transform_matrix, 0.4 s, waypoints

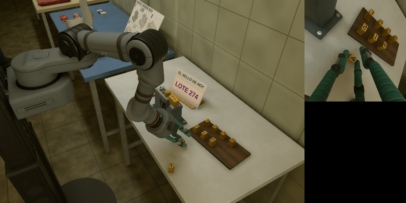R 511 -256 836, 62 -5 -78, 78 -6 62, 36. Base. Camera 100 -821 1601, 34 70 -63, 89 -45 -3
matrix: 0.082 0.779 0.621 0.511 0.997 -0.064 -0.052 -0.256 -0.001 0.623 -0.782 0.836; gripper: 0.036
base: 0.000 0.000 0.000

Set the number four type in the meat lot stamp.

matrix: 0.070 0.774 0.629 0.511 0.998 -0.053 -0.047 -0.256 -0.003 0.631 -0.776 0.836; gripper: 0.026
base: 0.000 -0.001 0.000
